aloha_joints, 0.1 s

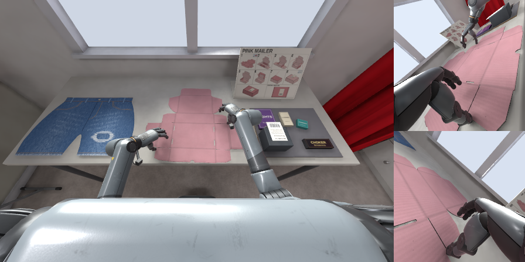R joints 7 8 -10 92 22 -46 -17, 618 -172 28, 25 10 -96, 88 40 27, 73, tips 17 2 124, 28 91 125, 6 92 125, -17 92 121. L joints -22 15 -6 121 45 -55 -40, 438 201 28, 20 -17 -97, -75 61 -26, 71, tips 17 -4 124, 28 -91 125, 6 -92 125, -17 -91 121. Torso joints 666. Base. Camera 118 0 666, 52 0 -85, 0 -100 0
[-0.381, 0.268, -0.102, 2.119, 0.781, -0.968, -0.705, 0.74, 0.017, -0.004, 0.124, 0.028, -0.091, 0.125, 0.006, -0.092, 0.125, -0.017, -0.091, 0.121, 0.120, 0.144, -0.173, 1.608, 0.389, -0.802, -0.295, 0.76, 0.017, 0.002, 0.124, 0.028, 0.091, 0.125, 0.006, 0.092, 0.125, -0.017, 0.092, 0.121, 0.666, 0.000, 0.000, 0.000]

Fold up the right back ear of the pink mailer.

[-0.423, 0.279, -0.093, 2.143, 0.806, -0.959, -0.725, 0.77, 0.018, -0.001, 0.124, 0.028, -0.091, 0.124, 0.006, -0.092, 0.125, -0.017, -0.091, 0.121, 0.072, 0.132, -0.185, 1.657, 0.367, -0.806, -0.286, 0.79, 0.019, -0.001, 0.123, 0.028, 0.092, 0.125, 0.006, 0.092, 0.125, -0.017, 0.092, 0.121, 0.666, 0.000, 0.000, 0.001]
